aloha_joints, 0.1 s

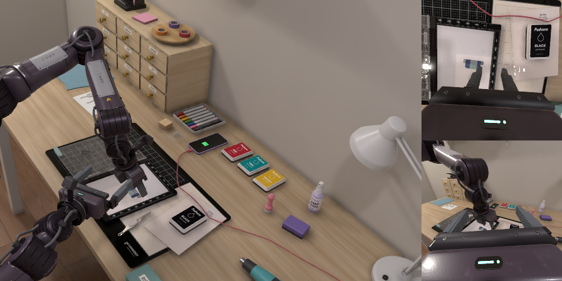R joints 15 19 -24 127 -50 -13 -137, 417 104 279, 29 96 -4, 95 -29 7, 110. L joints 114 54 -124 120 -77 -14 18, 449 289 87, 24 23 -94, 70 -71 0, 43. Torso joints 643. Camera 723 -784 1104, -5 80 -60, 99 14 9
[1.985, 0.945, -2.158, 2.103, -1.343, -0.245, 0.318, 0.39, 0.267, 0.325, -0.427, 2.214, -0.870, -0.226, -2.385, 1.00, 0.643]

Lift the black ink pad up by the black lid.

[1.933, 0.794, -2.131, 1.906, -1.319, -0.194, 0.331, 0.76, 0.230, 0.314, -0.435, 2.082, -0.805, -0.158, -2.510, 1.00, 0.643]
